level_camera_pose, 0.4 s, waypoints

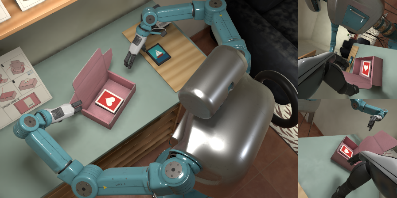R -26 1250 807, -1 100 0, -64 0 -77, 96, tips 15 -12 123, 21 106 124, 4 106 126. L -284 1128 476, 0 88 47, -89 22 -41, 64, tips 15 -7 124, 21 -86 126, 4 -86 125. Base. Camera 2191, 2 90 43, 100 -3 0
R493813452499600500436500423096t500500500i500500500m500500500 L429782369500588547411522459064t500500500i500500500m500500500 B500500500

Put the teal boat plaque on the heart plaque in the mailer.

R520812476500600500421500438096t500501500i500499501 L429782369500588547411522459065
